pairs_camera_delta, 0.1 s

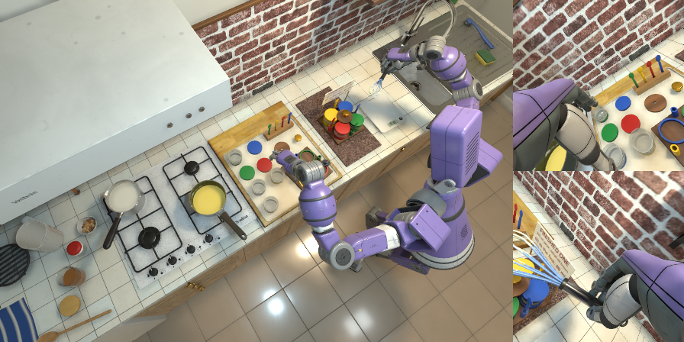R 588 -455 1407, -6 36 93, -82 -55 15, 10, tips 16 33 124, 25 57 126, 7 59 125, -10 43 56. L 116 -16 1214, -5 35 94, 58 77 -26, 96, tips 15 12 123, 21 -106 124, 4 -106 125, -13 -107 122. Base. Camera 1411, 1 -40 -92

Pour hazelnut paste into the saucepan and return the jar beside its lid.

R: position x=+0 y=+1 z=-1 rotation rx=+0.1 ry=+0.0 rz=+0.0 grip=-10 thumb thumb_x=+3 thumb_y=+23 thumb_z=-9 index index_x=-3 index_y=-13 index_z=-5 middle middle_x=-1 middle_y=-10 middle_z=-5 ring ring_x=+0 ring_y=-1 ring_z=+0 | L: position x=+0 y=+1 z=-1 | base forward=-1 left=+20 turn_left=-0.2
